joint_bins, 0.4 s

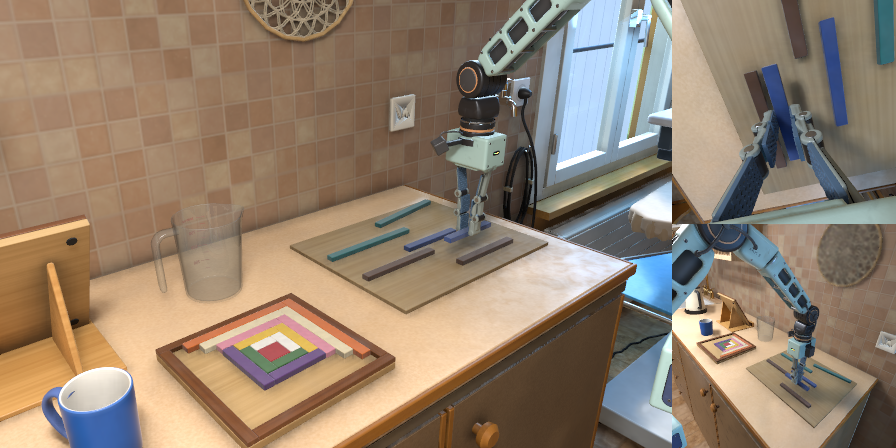R joints 28 35 8 98 -6 46 -96, 507 -190 70, 1 0 -100, 98 -20 0, 17. Torso joints 437. Base. Camera 38 783 513, 59 -71 -39, -77 -64 -1

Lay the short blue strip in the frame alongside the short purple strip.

100 111 133 149 128 124 162 23 128 128 128 128
